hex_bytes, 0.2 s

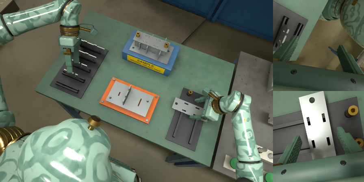R 312 804 246, -39 91 16, 39 0 92, 76. L -216 670 382, -4 81 -59, -3 -59 -80, 85. Base. Camera 859, 5 92 38, 100 -5 0

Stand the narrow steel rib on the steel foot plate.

8008008008008008004F27847BE7F09448B593F597800800800
